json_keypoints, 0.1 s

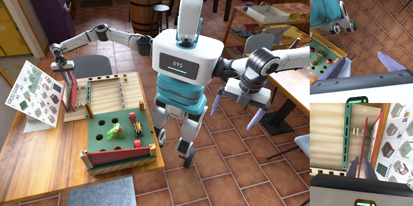R 282 -726 135, 0 0 -100, 67 -74 0, 25. L 319 304 419, 0 0 -100, 0 100 0, 128. Base. Camera 826 232 939, -61 -32 -73, -48 88 2
{"right": {"points": [282.4, -726.1, 255.4, 267.0, -709.9, 135.4, 296.7, -743.1, 135.4]}, "left": {"points": [318.7, 304.0, 538.8, 318.8, 378.0, 418.8, 318.8, 230.0, 418.8]}, "base": [0.0, 0.0, 0.000]}

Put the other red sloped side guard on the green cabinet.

{"right": {"points": [282.4, -726.1, 253.1, 267.0, -709.9, 133.1, 296.7, -743.0, 133.1]}, "base": [-0.1, 0.1, 0.000]}
